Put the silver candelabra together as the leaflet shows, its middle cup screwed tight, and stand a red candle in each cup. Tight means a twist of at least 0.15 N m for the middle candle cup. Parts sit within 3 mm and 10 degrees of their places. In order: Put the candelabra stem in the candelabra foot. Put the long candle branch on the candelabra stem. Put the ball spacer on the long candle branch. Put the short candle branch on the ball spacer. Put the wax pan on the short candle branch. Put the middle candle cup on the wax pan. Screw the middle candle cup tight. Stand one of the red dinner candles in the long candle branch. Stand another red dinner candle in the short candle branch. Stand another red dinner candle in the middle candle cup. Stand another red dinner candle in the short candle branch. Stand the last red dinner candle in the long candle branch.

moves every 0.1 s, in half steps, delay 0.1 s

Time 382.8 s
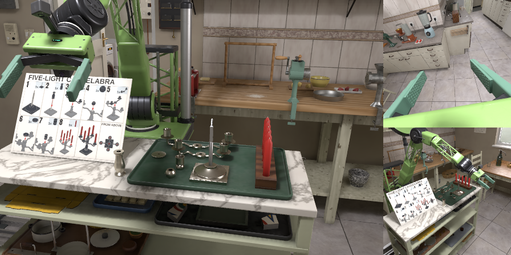C520 R436535382496543410400496503104e438462545

hold
R500494500
R500482500e500482500
R500470500e501468498
R500470500e499468497
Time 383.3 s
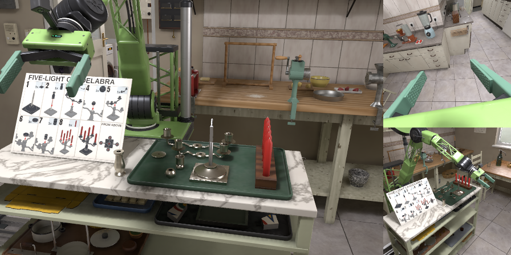C520 R436532382496543410400496503104e438460545

R500486500e501482498
R500496500
hold
hold
hold
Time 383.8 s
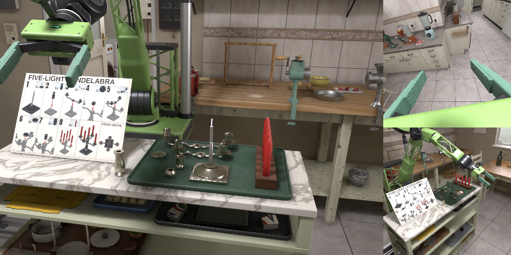C520 R436529382496543410400496503104e438456545

hold
B500498503
B500494511
B500488521
B500482531
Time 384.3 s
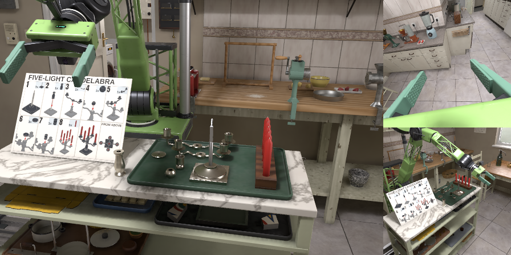C520 R440529382498543410400496501104e438456545

B499477541
B498472550
B496466558
B494462564
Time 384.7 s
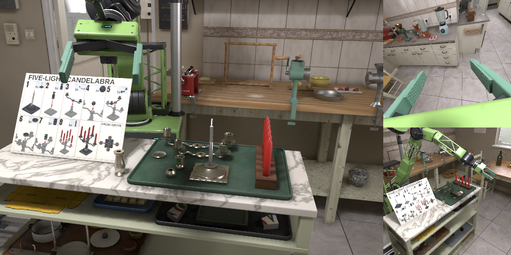C520 R469529388512543411401496485104e442456549

B493459570
B489457574
B486456576
B484456577
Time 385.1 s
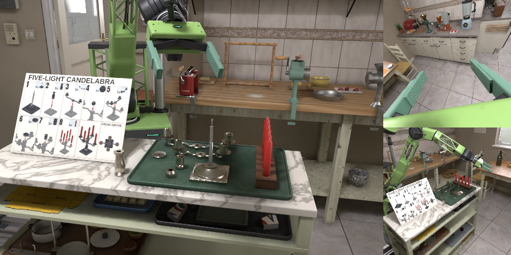C520 R503529405529543415406496466104e444456556

B481458577
B479460576
B478463572
B477467567
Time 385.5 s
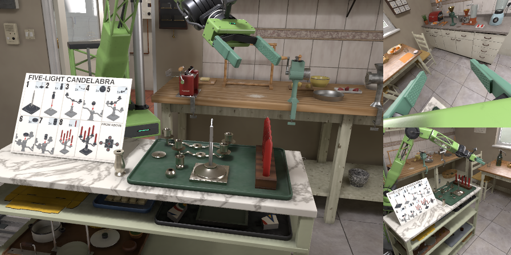C520 R538529438549543424417496445104e445456570

B478472562
B480476555
B482481547
B485485538
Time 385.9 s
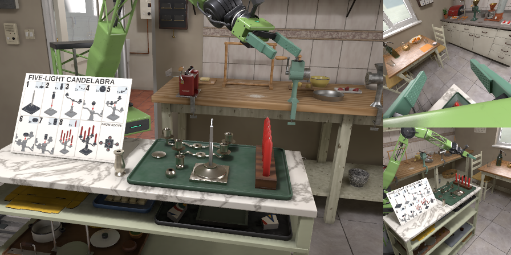C520 R560529472562543434428496430104e445456585

B489489528
B492494517
B496498507
hold
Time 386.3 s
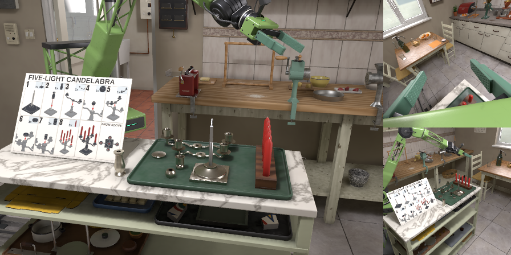C520 R568529488567543439434496425104e444456593

hold
hold
hold
hold
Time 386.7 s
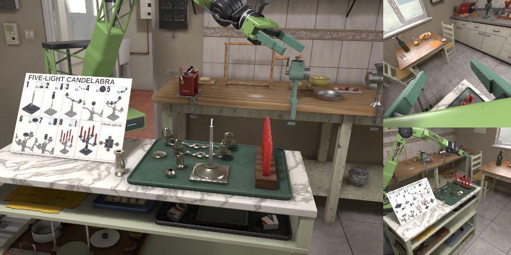C520 R568529488567543439434496425104e444456593

hold
R476514501504502500460
R448530500509506501460
R425540499516510501460
R418548498519512503460
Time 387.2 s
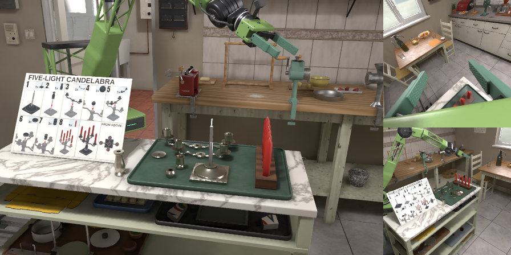C520 R562532488565545439432499427091e441454594

R436538500515510502471
R460526500511508502500
R471522501509506501500
R472518499509506501500
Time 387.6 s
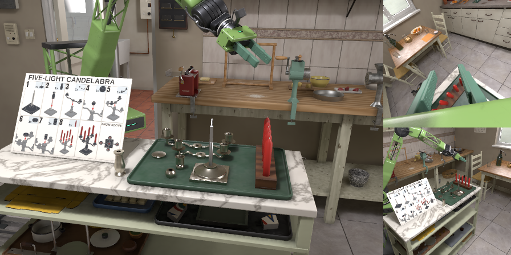C520 R548540488560553440427507432048e435452594

R472518499508508503500
R471518501508508503500
R474514500508506503500
R477512499505506503500
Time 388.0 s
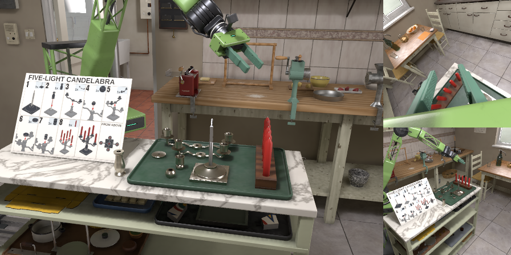C520 R543544488557556440424510436048e433451594

R479514499507506504500
R481512500508506503500
R481512500508506503500
R483512501507504504500
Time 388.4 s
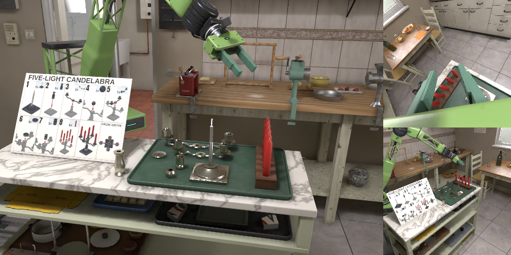C520 R538546487555559440421512440048e432450595

R481512500507504504500
R481512500508506503500
R473516502511508502500
R455526500515512502500
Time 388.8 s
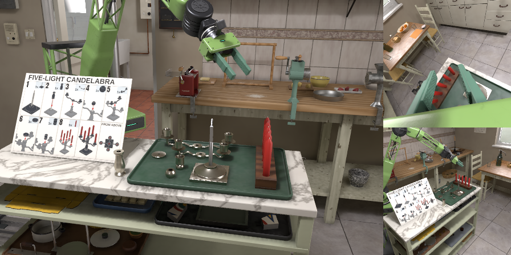C520 R533549488551562441418514444048e430450595

R441534500517518504500
R432540502519522503500
R432538502519522503500
R432538502518524505500
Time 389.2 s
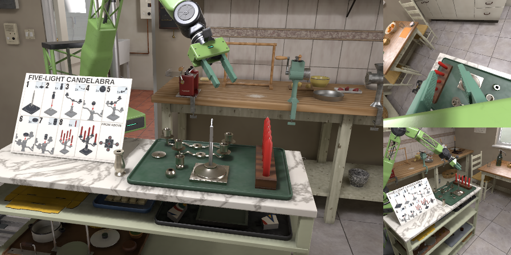C520 R520557488542571443411519458048e427449594

R432538502517524506500
R433538500517524506500
R433536500516526505500
R433536500514526504500
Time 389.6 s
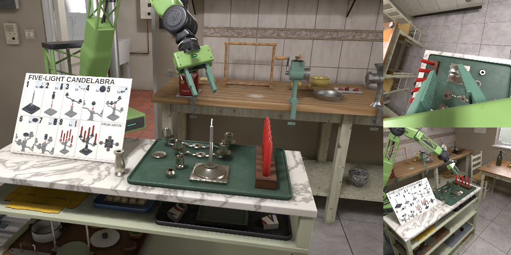C520 R505565488529579446404520478048e424448593

R432536502513526506500
R433536500513528506500
R433536500512528508500
R431536501512528508500
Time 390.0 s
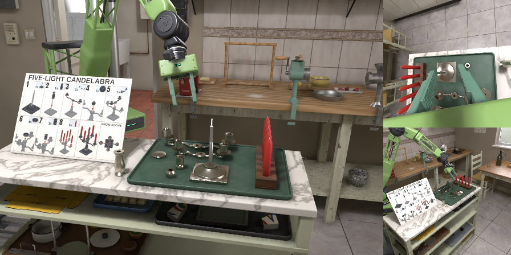C520 R492572488517585449402518497048e423449591

R431536504510526506500
R430536502507528507500
R426538500507528507500
R423540501506528509500
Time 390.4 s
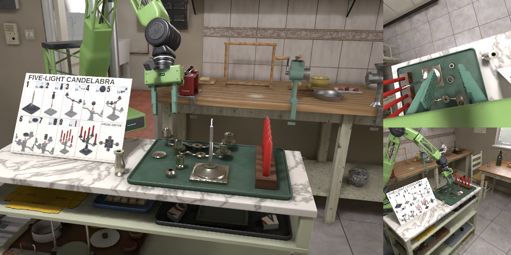C520 R474581488501589454403512522048e421450587

R421540501506528509500
R416544501505528508500
R412546501504528509500
R409546501504526509500
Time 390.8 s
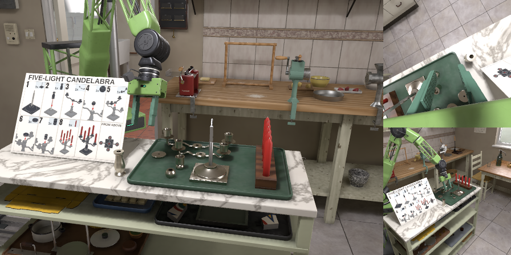C520 R458589489488590459409506540048e420451583

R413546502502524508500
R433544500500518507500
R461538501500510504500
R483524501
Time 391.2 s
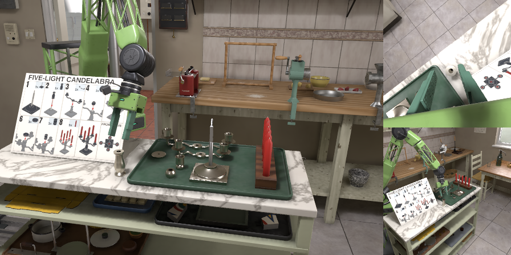C520 R440600489476590463417501556048e418454576

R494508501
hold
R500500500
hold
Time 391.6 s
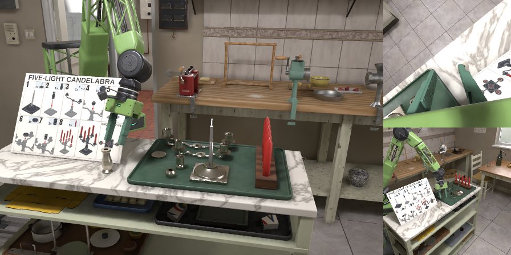C520 R438603489475590463418500557048e419455574

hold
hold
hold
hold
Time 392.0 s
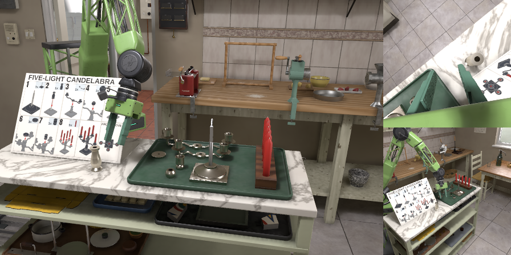C520 R438603489475590464418500557048e419455574

R484486506500502500500
R465476513500504500500
R441486522500508500500
R429512526500510500500
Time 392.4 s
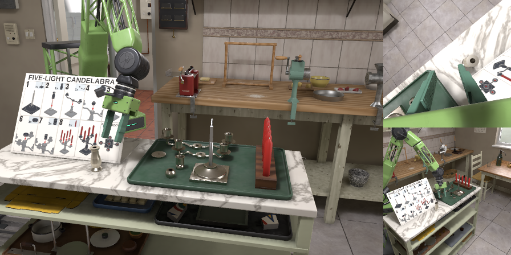C520 R433600491474590464419500559048e414452577

R438540522501510498500
R458558518502508501500
R480560506502504501500
R493544503
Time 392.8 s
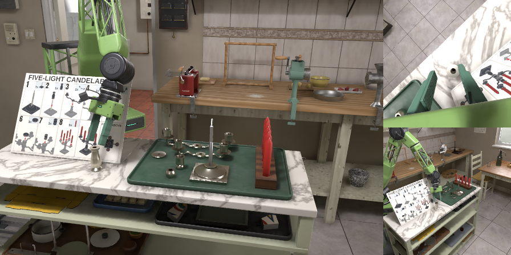C520 R421608495472590466423500564048e412453573

R499520502
hold
R500500500
hold
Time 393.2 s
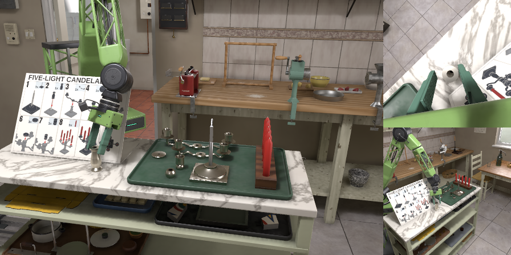C520 R421613496472590467423500564048e414456569

R498498499
R494484501
R491474504
R492494502
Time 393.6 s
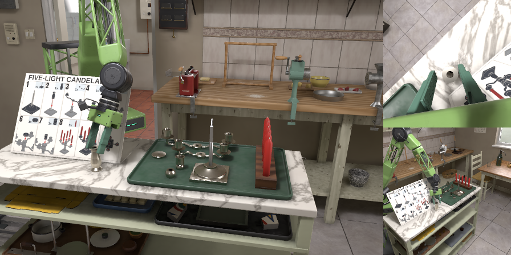C520 R420611496472590467423500564048e412454571

R497522501
R500522500
hold
hold
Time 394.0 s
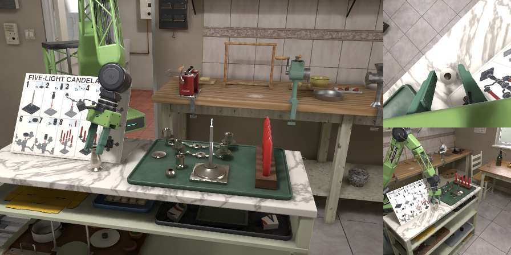C520 R419614496472590467423500564048e413456569

hold
R500500500500500500475
hold
hold
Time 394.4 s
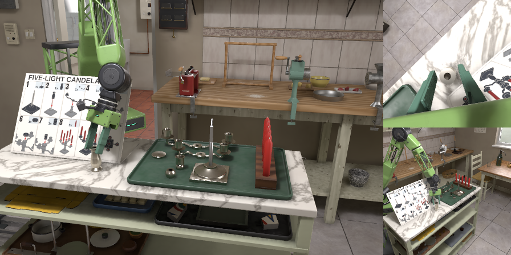C520 R419613496472590467423500564044e413456569

hold
hold
hold
R503496499498500499491
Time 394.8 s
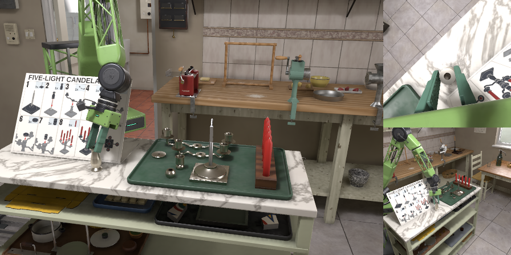C520 R419613496472590467423500564031e413456569

R507472497495496497500
R515446495489490495500
R533436493487480491500
R551442490488470490500
